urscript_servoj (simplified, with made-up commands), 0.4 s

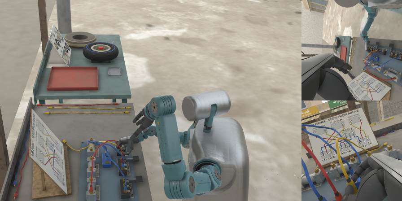R joints 16 31 -9 120 51 -53 55, 511 -145 923, 15 84 -52, 98 -18 0, 2, tips 18 34 107, 18 58 108, 6 45 63. L joints 149 54 -70 83 125 -102 -49, 388 277 1392, 58 5 -81, 0 100 6, 96, tips 15 12 123, 21 -106 124, 4 -106 125. Torso joints 264. Base. Camera 247 1386 2153, 7 -87 -49, -99 -12 7
right: servoj([0.2754, 0.5431, -0.1626, 2.0977, 0.8929, -0.9240, 0.9602])
right: rq_move(250)
right: set_thumb([0.018, 0.034, 0.107])
right: set_index([0.018, 0.058, 0.108])
right: set_middle([0.006, 0.045, 0.063])
left: servoj([2.5979, 0.9486, -1.2210, 1.4517, 2.1839, -1.7749, -0.8536])
left: rq_move(0)
left: set_thumb([0.015, 0.012, 0.123])
left: set_index([0.021, -0.106, 0.124])
left: set_middle([0.004, -0.106, 0.125])
set_torso([0.264])
set_base([0.000, 0.000, 0.0000])

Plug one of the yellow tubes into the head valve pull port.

right: servoj([0.2117, 0.5364, -0.1528, 2.0625, 0.9800, -0.7626, 0.8338])
right: rq_move(255)
right: set_thumb([0.019, 0.042, 0.103])
right: set_index([0.020, 0.050, 0.103])
